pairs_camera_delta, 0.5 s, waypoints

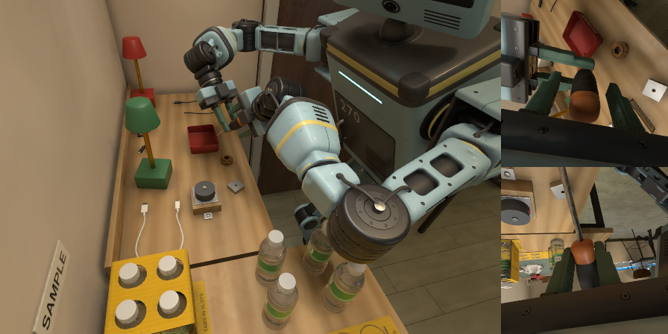R -55 -119 795, 41 91 10, 76 -40 52, 27. L -34 -123 761, -51 13 85, 41 91 10, 60. Base. Camera 631, 7 -74 -67

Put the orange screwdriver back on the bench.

R: position x=-4 y=-8 z=+9 grip=-27 | L: position x=+49 y=+5 z=-83 rotation rx=-0.1 ry=-0.3 rz=+0.0 | base forward=+0 left=+0 turn_left=+0.0
